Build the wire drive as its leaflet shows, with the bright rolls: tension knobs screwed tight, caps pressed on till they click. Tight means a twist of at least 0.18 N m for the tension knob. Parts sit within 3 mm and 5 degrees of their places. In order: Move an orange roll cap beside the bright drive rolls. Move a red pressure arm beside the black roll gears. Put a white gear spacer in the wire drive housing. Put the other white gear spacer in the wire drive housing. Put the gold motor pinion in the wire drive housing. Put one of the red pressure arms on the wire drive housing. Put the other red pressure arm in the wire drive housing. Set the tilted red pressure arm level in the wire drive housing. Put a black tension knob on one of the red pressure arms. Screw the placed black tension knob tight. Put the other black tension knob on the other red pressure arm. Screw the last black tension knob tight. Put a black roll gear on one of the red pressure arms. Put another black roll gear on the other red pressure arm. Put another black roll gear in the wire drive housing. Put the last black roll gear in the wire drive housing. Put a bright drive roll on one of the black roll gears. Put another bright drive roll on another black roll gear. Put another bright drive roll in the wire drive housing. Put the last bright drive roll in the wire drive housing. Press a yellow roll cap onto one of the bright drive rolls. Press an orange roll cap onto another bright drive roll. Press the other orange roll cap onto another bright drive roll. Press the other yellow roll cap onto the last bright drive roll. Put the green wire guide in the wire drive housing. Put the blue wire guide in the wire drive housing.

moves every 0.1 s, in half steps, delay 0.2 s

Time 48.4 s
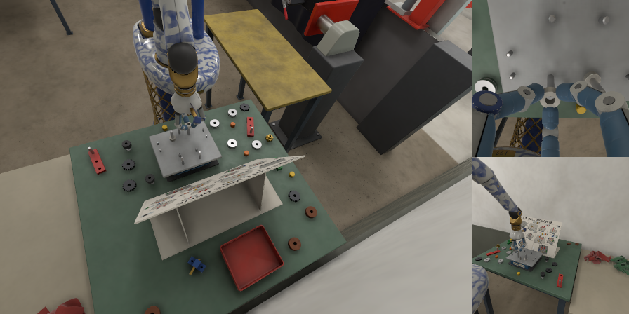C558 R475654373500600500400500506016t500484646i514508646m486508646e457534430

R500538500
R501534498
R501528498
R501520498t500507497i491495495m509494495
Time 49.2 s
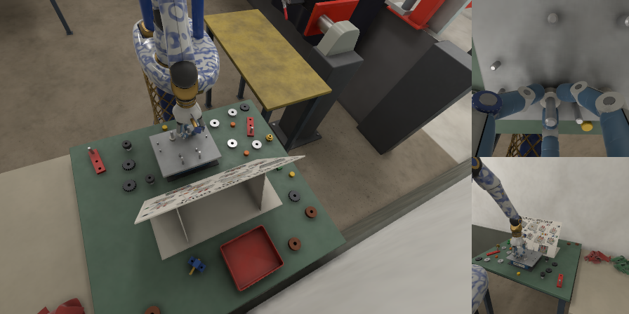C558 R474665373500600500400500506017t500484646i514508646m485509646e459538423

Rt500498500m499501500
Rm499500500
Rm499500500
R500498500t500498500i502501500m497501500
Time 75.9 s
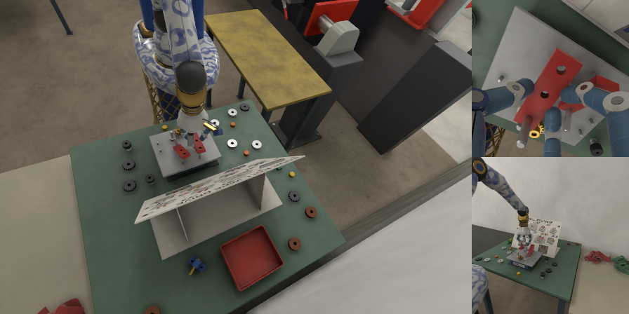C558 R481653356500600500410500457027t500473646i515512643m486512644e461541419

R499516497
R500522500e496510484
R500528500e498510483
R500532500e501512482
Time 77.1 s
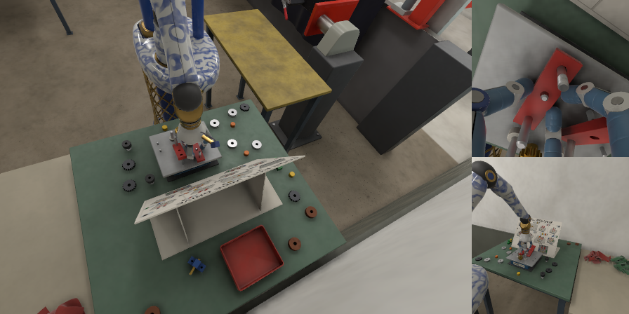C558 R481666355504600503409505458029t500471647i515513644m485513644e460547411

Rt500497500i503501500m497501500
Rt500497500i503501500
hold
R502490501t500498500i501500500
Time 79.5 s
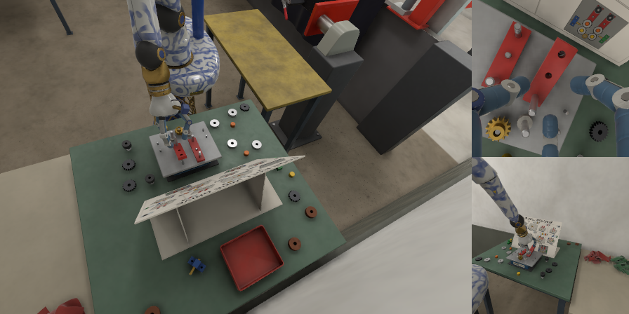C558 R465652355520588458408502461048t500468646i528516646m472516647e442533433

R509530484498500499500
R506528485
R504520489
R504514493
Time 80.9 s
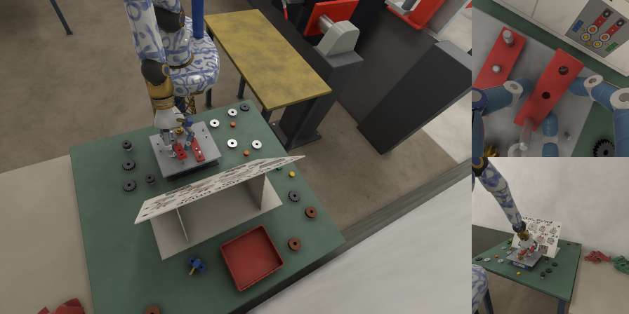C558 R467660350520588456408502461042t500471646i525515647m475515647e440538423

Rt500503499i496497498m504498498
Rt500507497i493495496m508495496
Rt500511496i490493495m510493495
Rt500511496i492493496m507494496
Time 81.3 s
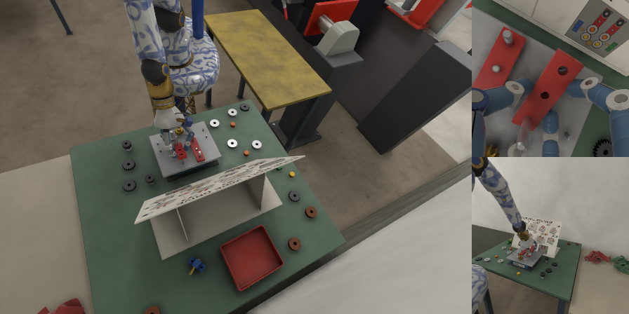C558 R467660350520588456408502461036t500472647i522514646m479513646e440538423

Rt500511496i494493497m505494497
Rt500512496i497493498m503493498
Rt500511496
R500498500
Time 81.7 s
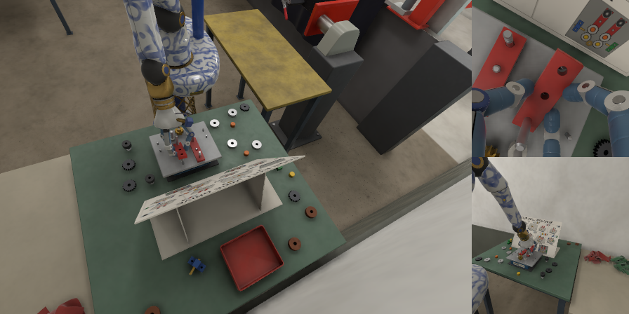C558 R467660350520588456408502461030t500473646i517513644m483512644e440538423

R499494502i498492498m502492498
R498490503
R497482505
R498478503502500501500
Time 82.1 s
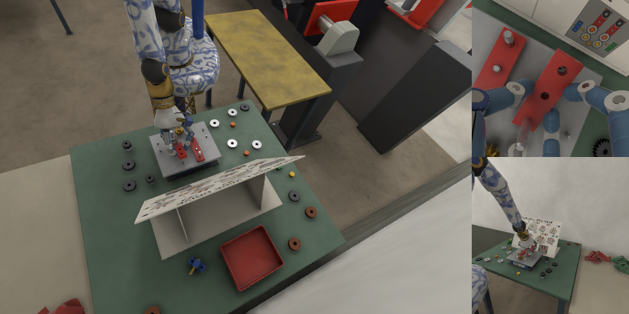C558 R467659350520588456408502461030t500473646i517512644m483512645e440538423

R500480500513498505500i499491498m501492498
R503482495525498512500
R506482490534498517500
R503484488539496520500
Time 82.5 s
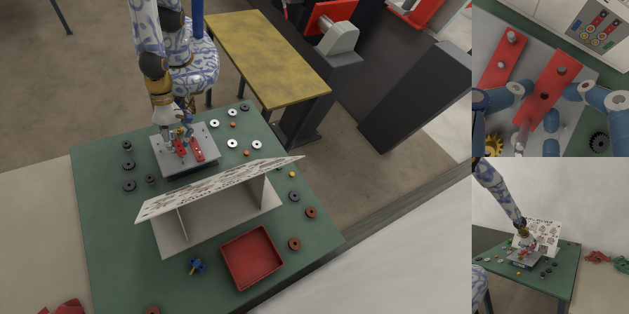C558 R467656351519591462409502460030t500473646i518512644m483511645e444536427

R497490489538496522500i500492499m500492499
R499496490535498520500e528528456
R502500492526498515500
R500502496517500510500
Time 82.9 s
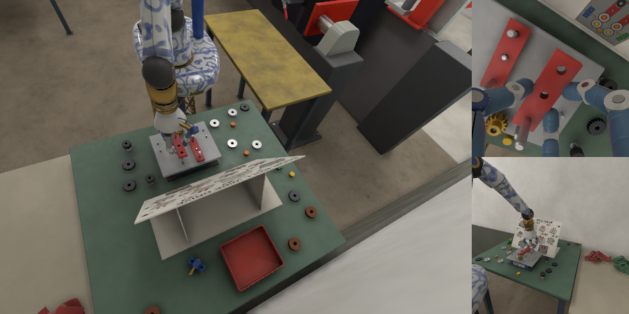C558 R467653349506599488410500457030t500472646i518511645m483511645e457538422

R501500498509500505500
hold
hold
hold
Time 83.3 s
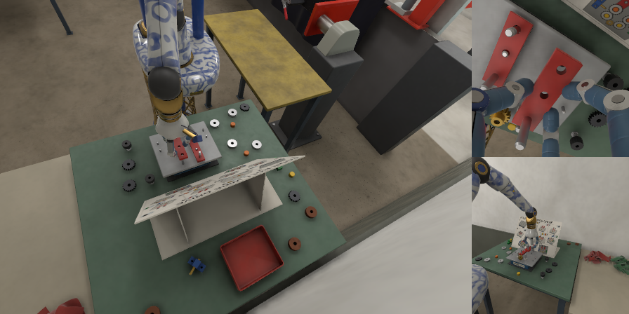C558 R468654349500600500410500456031t500472646i518511645m483511645e460543416

R498500499
R498502496
R499506497
R501508498
R500508500
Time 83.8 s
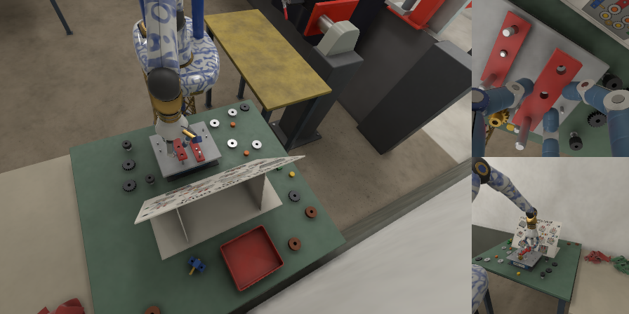C558 R467654348500600500410500456031t500472646i518511645m483511645e460543415

R500510500
R500518500
R500526500
R500532500
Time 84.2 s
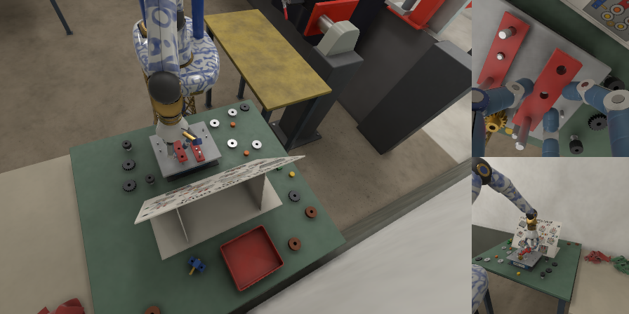C558 R467657348500600500410500456031t500472646i518511645m483511645e460544414

R500532500
R500524500
R500518500
R500514500
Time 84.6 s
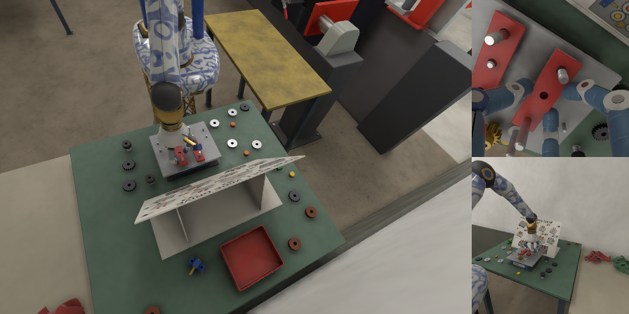C558 R467664348500600500410500456030t500472646i518511645m483511645e461547411

R500508500t500510497i499496499m501496499
R500504500t500503499i500498500m500498500
Rt500499500i501500500m499500500
Rt500498500
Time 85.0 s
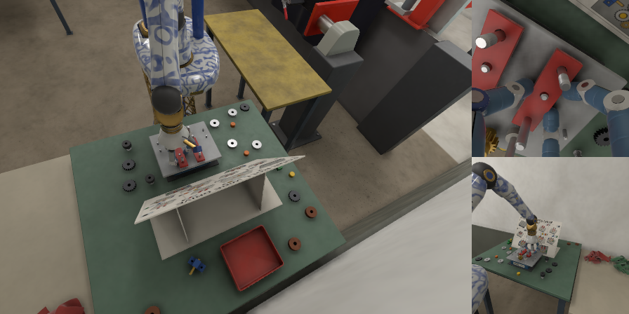C558 R467666348500600500410500456031t500472646i518512645m483511645e461547410

Rt500497501i502500500m498500500
Rt500497501i503500500m497500500
Rt500496501i504501500m497501500
Rt500495501m497500500
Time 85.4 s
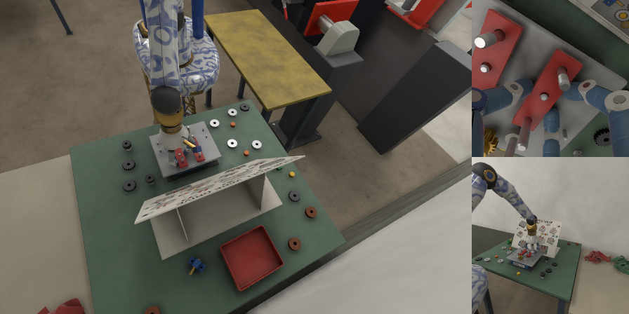C558 R467666348500600500410500456034t500471646i519513645m481513646e461547410

Rt500495501i503500500
Rt500494501i501500500m499500500
R502502501502500501500
Ri499500500
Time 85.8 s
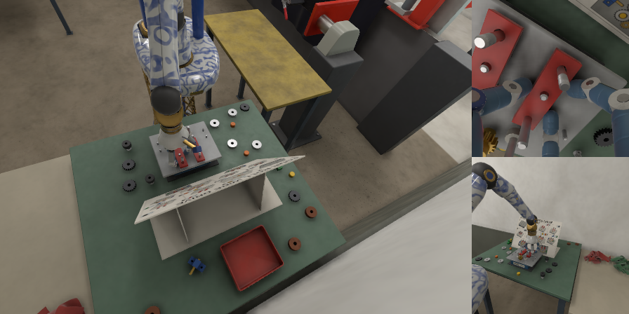C558 R467666348500600500410500456038t500470646i523514645m479513645e461547410

Rt500496501
Rt500496501
hold
R500500500
R500490500
R500476500t500500501i504501501m496502501
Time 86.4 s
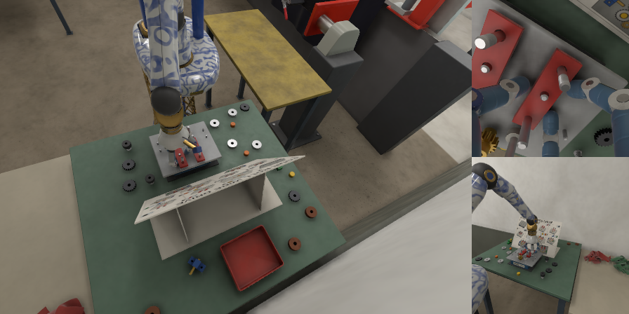C558 R467666348500600500410501456040t500467646i522514645m478513646e461548409

R497458501t500504500
R489450498500496500500t500505500
R472460493500480500500t500502499i498498499m502498499
R450478487500464500500t500505498i493495498m507495498
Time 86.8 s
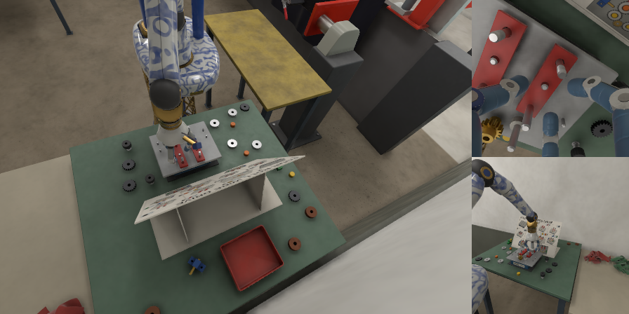C558 R466658348500600500411500455044t500468647i525515646m475515646e460544413

R433492489502444501500t500502500i501500500m499500500
R422500494501430503500i503502501m497502501
R418504501502424501500t500499501
R418508510502422501500
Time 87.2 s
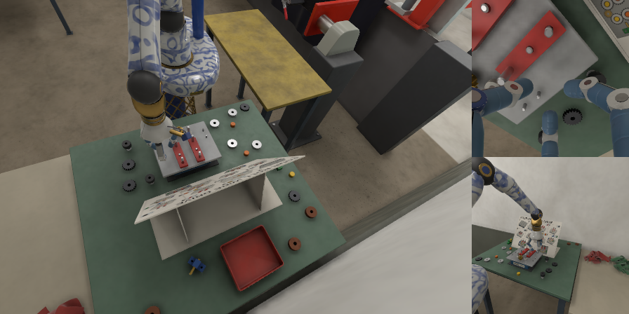C558 R455655346500600500429500429038t500471646i523513645m478513646e455544413

R420512518500422500500
R422512526500422500500
R425514533501424503500
R432516537501426503500
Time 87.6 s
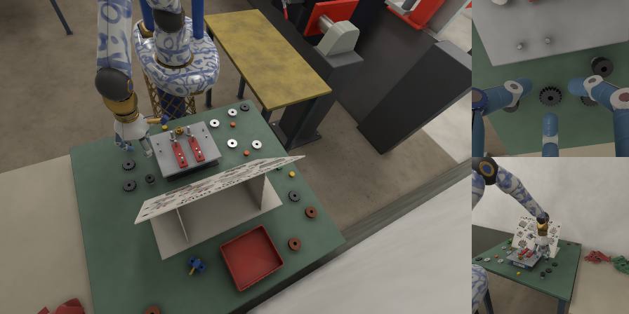C558 R438657349501600500480500402043t500471646i526515646m475515646e444544414

R445514539502438501500e456496520
R455510538502452501500
R468508530502470501500
R481506521502486501500
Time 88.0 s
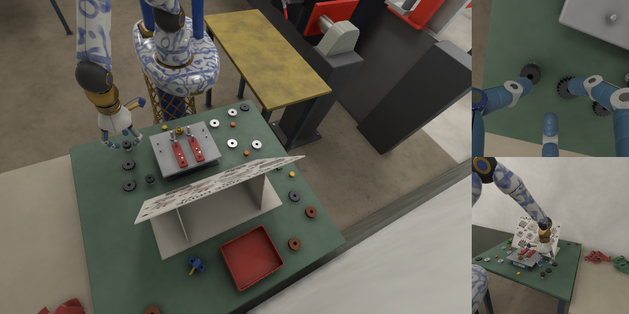C558 R424660357500600500529500404043t500471646i526515646m475515646e434542418

R489502510
R497500505
hold
hold
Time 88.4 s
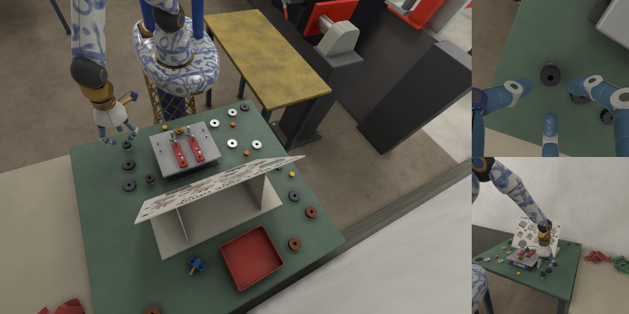C558 R420661361500600500539500408043t500471646i526515646m475515646e431542420

R500512500500494500500
R502526501500488500500
R504536500500486500500
R504540500500488500500
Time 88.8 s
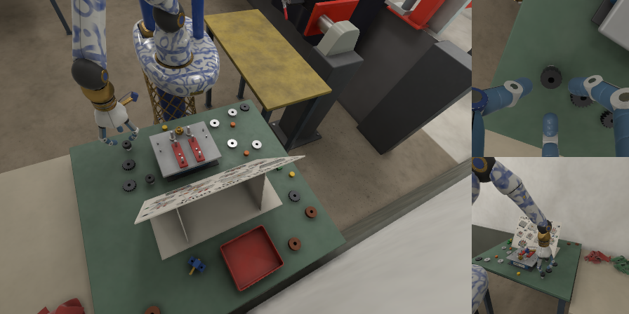C558 R420663361500600500542500409043t500471646i526515646m475515646e431542420

R502538501500492500500
R500532500t500503500i498499500m502499500
R500522500t500505500i493496500m504498500
R500512500i492495500
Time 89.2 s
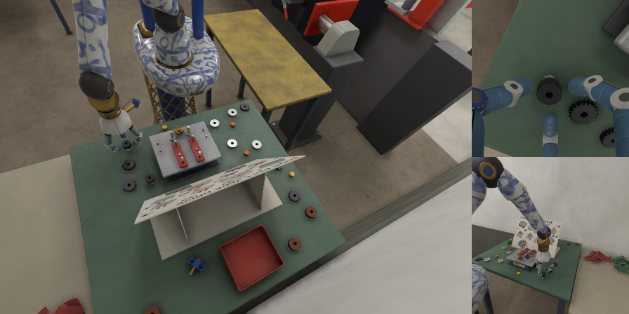C558 R421671361500600501548501412043t500471647i526515646m475515646e429546415

Rt500505500i496498500m504498500
R500502500t500505500i496498500m504498500
R500500500i498499500m504498500
Rt500501499m502499499
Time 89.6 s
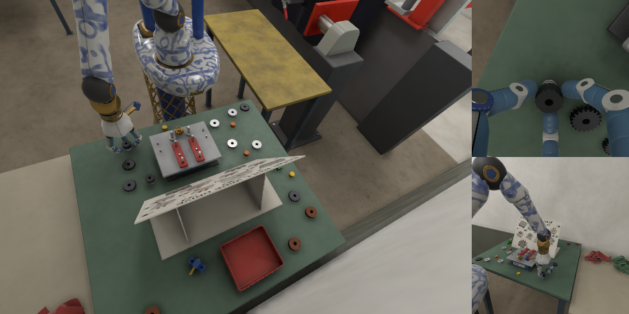C558 R421674361500600500548500412031t500477647i519511646m479512646e428547413

Rt500506498i492495497m507495497
Rt500510495i487492493m512492493
Rt500512495i485491492m515491493
Rm515492493
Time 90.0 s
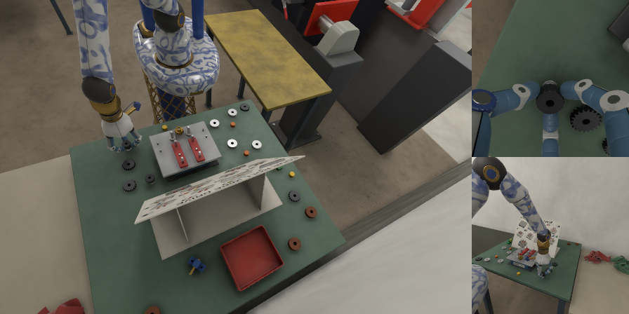C558 R421674361500600500548500412025t500480646i517510646m481510646e428547413

R500494500
R500482500
R507466500500492500500
R519454495500476500500
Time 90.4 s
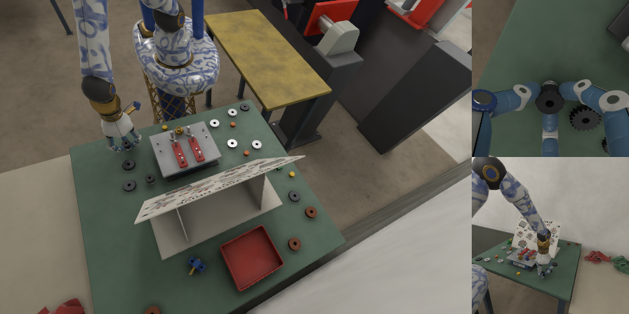C558 R421673361500600500548500412024t500480646i516509646m482510646e428547414

R530450488500458500500
R540456484500440500500
R545464482502428501500
R551468481502424501500
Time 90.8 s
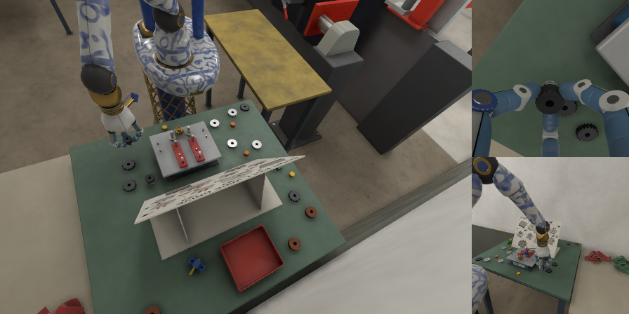C558 R426663359500600500567500426024t500480646i516509646m482510646e430543418

R553472480502424501500
R554474478502424501500
R557476478503422499500
R557476478501422498500
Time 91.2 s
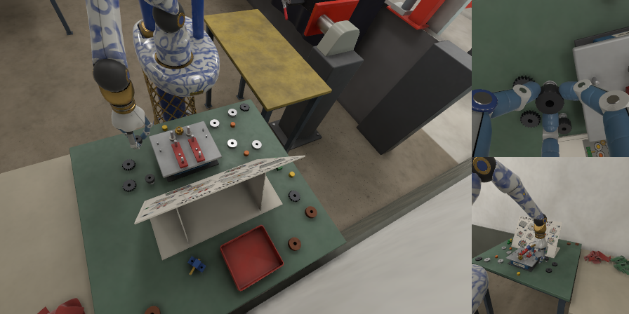C558 R437656355499600500597501474024t500480646i516509646m482510646e432542420

R556478479500424500500
R556480479500424500500e496512484
R557482478502424501500
R555484477502424501500
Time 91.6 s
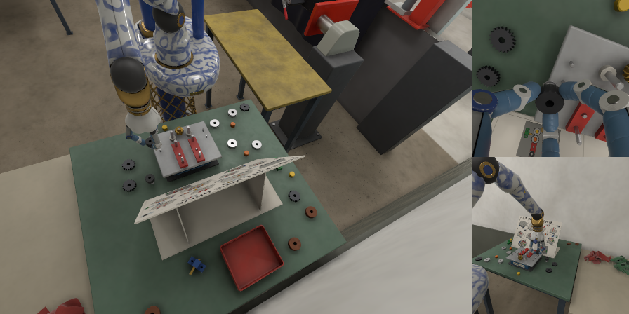C558 R451651350500600500592500538024t500480646i516509646m482510646e432544417

R560486477500424500500
R557488478500426500500
R554490478500434500500
R551492481500446500500
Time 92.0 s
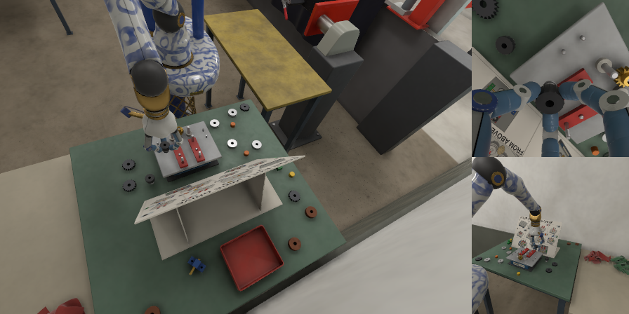C558 R463648345500600500557500582024t500480646i516509646m482510646e433548411

R543498486500462500500
R532504489500480500500
R517506494
R506502497
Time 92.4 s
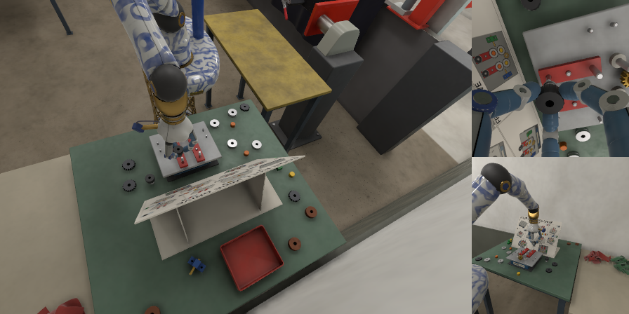C558 R472647342500600500531500595024t500480646i516509646m482510646e434551407

R500500500498500499500
hold
hold
R498504503
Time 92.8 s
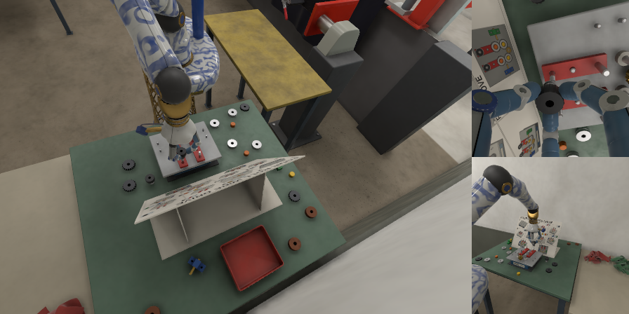C558 R473648341500600500529500596024t500480646i516509646m482510646e435552406

R497508505501500498500
R498512503
R499516502
R500524500
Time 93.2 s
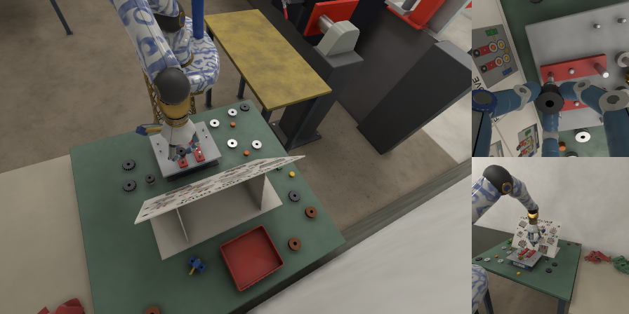C558 R473649342501600500530500596024t500480646i516509646m482510646e434552406

R500530500
R500526500i485491492m514492493
R502520501
R502512501
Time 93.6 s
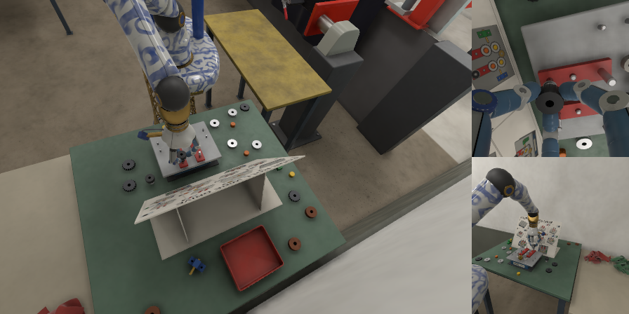C558 R473655342501600500530500596024t500480646i516509646m482510646e434554404

R500508500
hold
hold
R500500500500546500500
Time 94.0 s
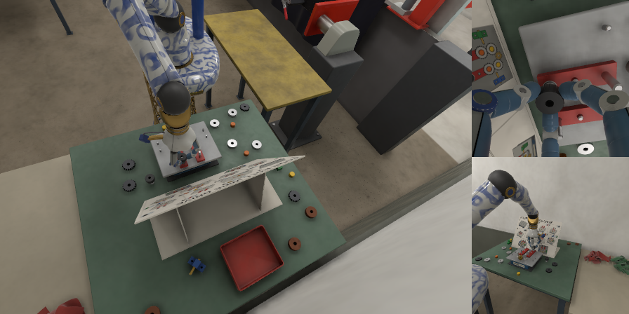C558 R473657342501600500530500596024t500480646i516509646m482510646e435555403

R500500500498592499500
R500500500498608499500
R500498500498610499500
R500498500498610499500
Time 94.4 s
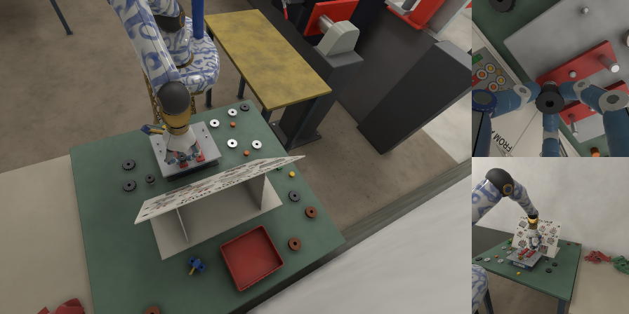C558 R473657342500600500567500574024t500480646i517509646m482511646e437553404

R500498500498610499500e524492507
R500498500498610499500i485492492m513491493
R498498499499610497500
R500498500499610497500
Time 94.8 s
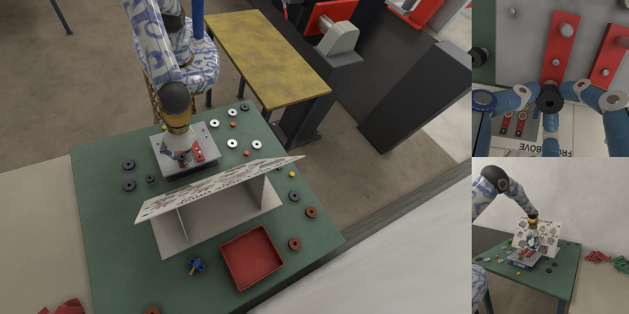C558 R473657342500600500600500491024t500480646i517509646m482511646e445550406

R499498502498610499500
R499498502498610499500
R499498502498610499500
R497498501501610498500
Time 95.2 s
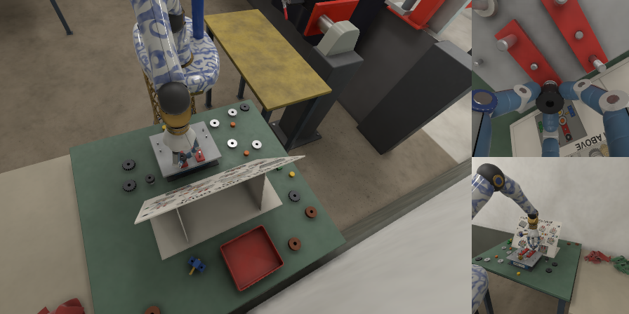C558 R473657342500600500561500421024t500480646i517509646m482511646e451549407

R497498501501610498500
R499498502498612499500
R499498502498612499500
R499498502500610500500
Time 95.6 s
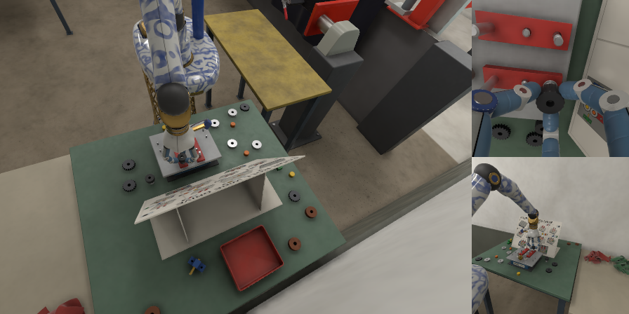C558 R473657342500600500482500402024t500480646i517509646m483511646e458548409

R499498502500610500500i484492491m512490493
R498498503498610499500
R500498504498610499500
R500498504500610500500
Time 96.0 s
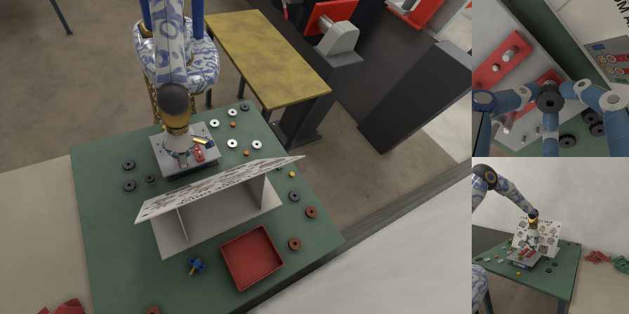C558 R473658342500600500421500438024t500480646i517509646m482511646e462548409

R500498504501610498500
R500498504501610498500
R500498504500610500500
R502498504500610500500e525502505
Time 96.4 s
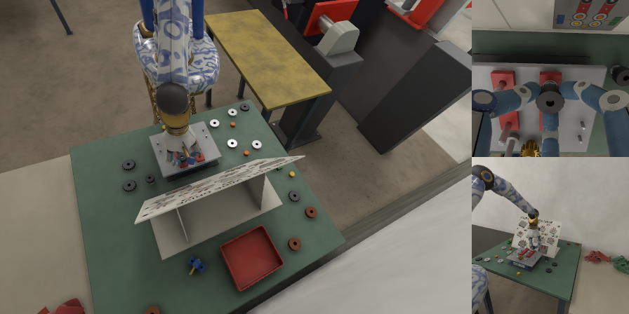C558 R473658341501600500401501516024t500480646i517509646m483510646e468549411

R502498504500602500500t500509497i487494494m509493496
R502498504500564500500t500503499i496498498m503498499
R502498504500524500500t500499500i501500500m499500500
Ri501501500m499500500
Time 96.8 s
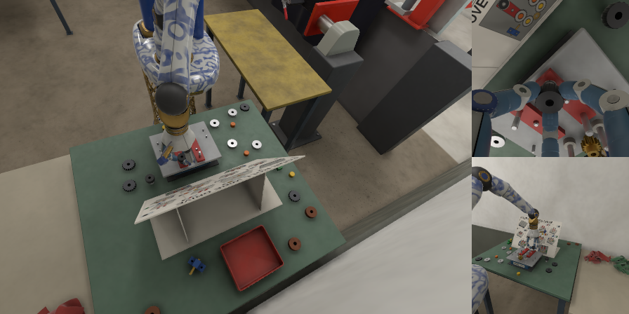C558 R473657342500600500442500581025t500479646i518509646m482510646e475550412

R501500503t500498500i501501500m498501500
Ri501501500m498501500
Rt500496500i503503500m496502500
Ri504504499m496502500
Rt500497500i503504500
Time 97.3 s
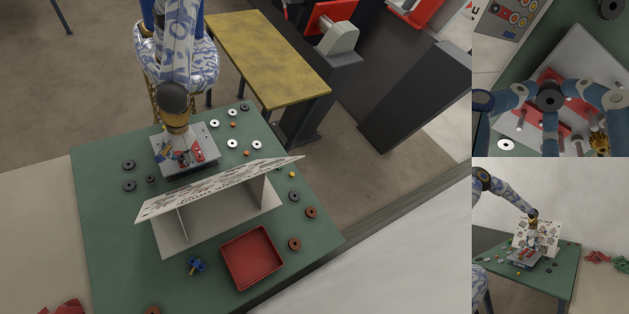C558 R473657342500600500443500582030t500476647i521510647m480511646e475550412

R500500500500492500500t500498500i502502500
R500500500500454500500
R500498500500414500500
R498498499502394501500m499501500
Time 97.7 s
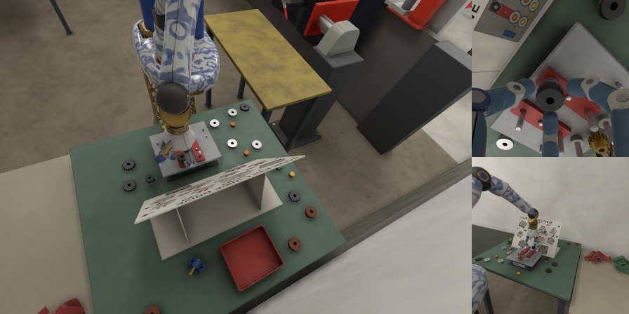C558 R473658342500600500438500578038t500473647i524514646m477513646e474550411

R498498499501390503500
R500498500499390502500
R500498500500390500500
R497500501502390501500
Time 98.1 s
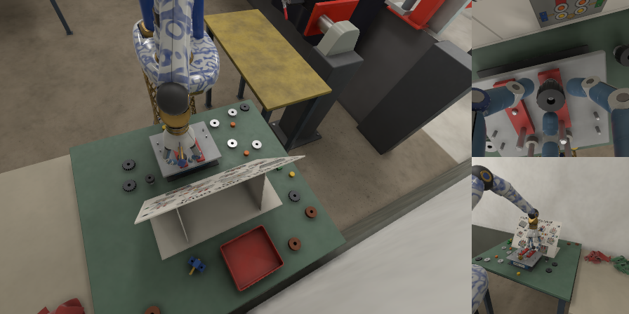C558 R473657342500600500402500522039t500472647i524514646m476514646e470549411

R498500499502390501500
R500500500500390500500
R500498500500390500500
R500498500502390501500
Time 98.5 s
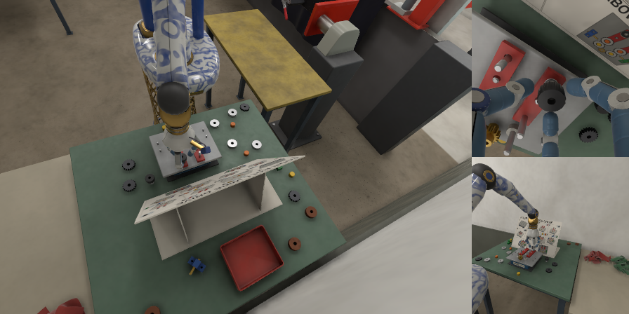C558 R473657342500600500418500443039t500472647i524514646m476514646e464548410

R500500500502390501500e466502492
R500500500502390501500
R498500499502390501500
R500500500502390501500
